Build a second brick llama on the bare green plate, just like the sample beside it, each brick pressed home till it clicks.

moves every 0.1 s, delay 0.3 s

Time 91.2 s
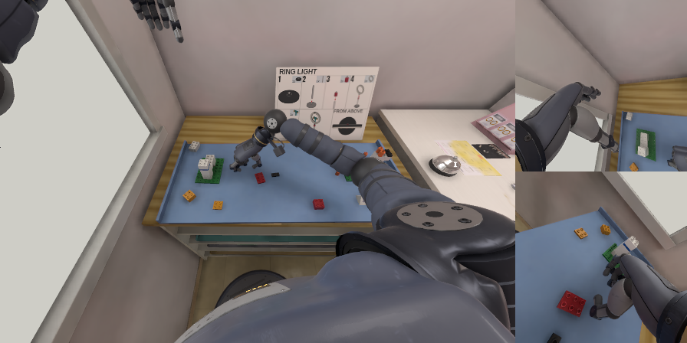C553 R491633351500600500403500474026t516518606i516576608m506544574r490540566l478539559e581597320 L450529375500600500555500417096t515512623i521394624m504394625r487393622l472396602e431515288 E476553

R500511499
R499506500
hold
R501501500
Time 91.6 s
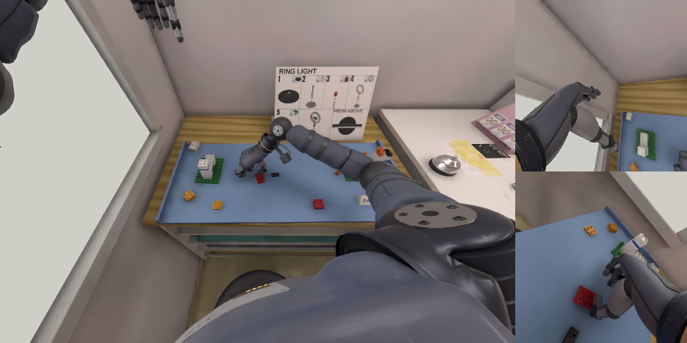C553 R494639349500600500404500474026t516518606i516576608m506544574r490540566l478539559e584598318 L450529375500600500555500417096t515512623i521394624m504394625r487393622l472396602e431515288 E476553

hold
hold
hold
R500503500
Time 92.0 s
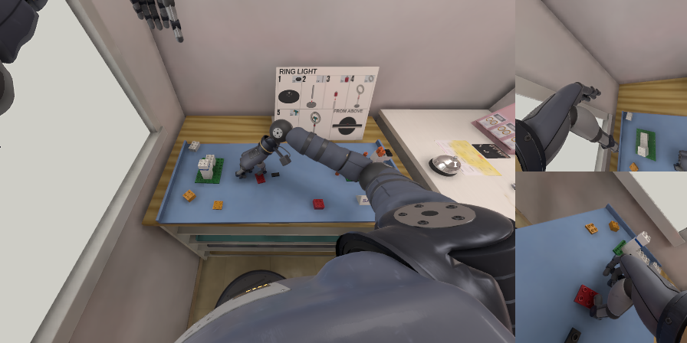C553 R494640349500600500404500474026t516518606i516576608m506544574r490540566l478539559e583598318 L450529375500600500555500417096t515512623i521394624m504394625r487393622l472396602e431515288 E476553

R499505500
R497504501
R494504503
R490504505
R488504506t499499501
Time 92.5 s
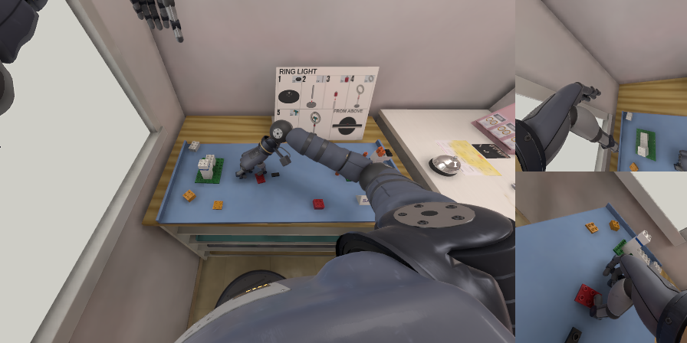C553 R494640350500600500404500474026t516518606i516576608m506544574r490540566l478539559e583599318 L450529375500600500555500417096t515512623i521394624m504394625r487393622l472396602e431515288 E476553

R489504506
R492503504
R496502502
R498497501
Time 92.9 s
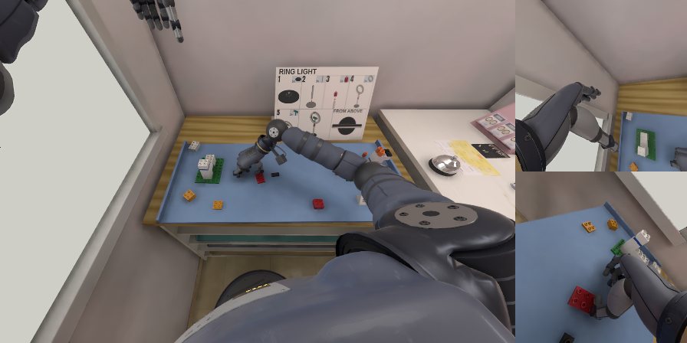C553 R490641352500600500404500474026t516518606i516576608m506544574r490540566l478539559e579599320 L450529375500600500555500417096t515512623i521394624m504394625r487393622l472396602e431515288 E476553

R499493500
R500489500
R500488500
R500489500
